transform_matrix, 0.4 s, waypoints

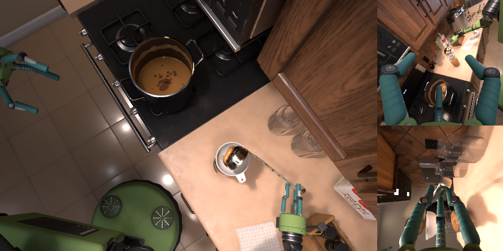R 357 -631 182, 99 4 -14, -9 -60 -79, 28. L 424 54 601, -12 -96 -26, -98 15 -11, 102. Camera 266 -287 1203, 22 5 -97, 21 -98 0
right matrix: 0.116 -0.090 0.989 0.357 -0.796 -0.605 0.038 -0.631 0.595 -0.791 -0.142 0.182; gripper: 0.028
left matrix: -0.143 -0.983 -0.118 0.424 -0.241 0.150 -0.959 0.054 0.960 -0.109 -0.258 0.601; gripper: 0.102

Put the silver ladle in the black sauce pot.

right matrix: 0.114 -0.081 0.990 0.359 -0.839 -0.542 0.052 -0.626 0.532 -0.837 -0.129 0.168; gripper: 0.018
left matrix: -0.144 -0.983 -0.118 0.424 -0.240 0.150 -0.959 0.054 0.960 -0.110 -0.258 0.601
